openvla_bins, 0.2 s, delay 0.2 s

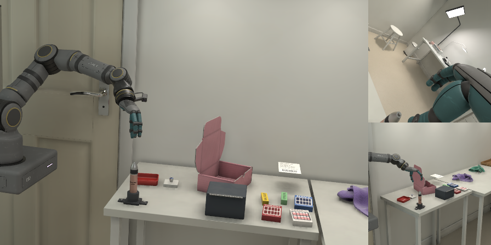R -153 36 1706, 6 100 -5, 32 -7 -94, 58, tips 13 4 105, 18 74 106, 3 74 105. Camera 1428, 6 -97 -24

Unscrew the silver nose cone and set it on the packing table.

129 139 126 140 166 136 183 128 128 128 128 128 128 128 128 128
